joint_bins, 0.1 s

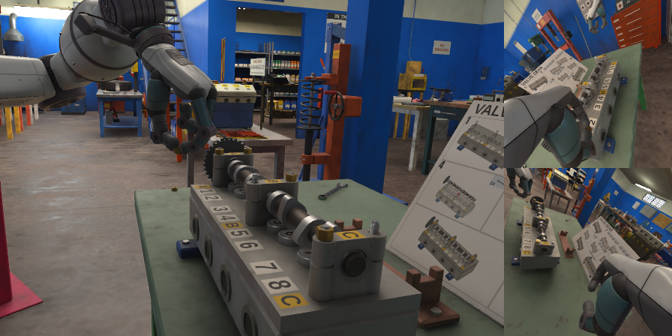R joints 143 80 -88 106 110 -72 -18, 666 -414 221, -1 0 -100, 70 72 -1, 10, tips 24 37 133, 26 80 135, 9 54 92. L joints 117 70 -59 140 90 -74 26, 522 165 171, 0 1 -100, -70 72 1, 0, tips 24 -42 132, 28 -70 135, 9 -56 78. Torso joints 284. Base. Camera 417 -470 297, 32 92 -23, 95 -32 4

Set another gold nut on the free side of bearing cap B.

128 128 128 128 128 128 128 21 128 128 128 128 128 128 128 128 128 130 115 127 123 126 124 131 0 128 128 128 128 128 128 128 128 128 128 128 128 128
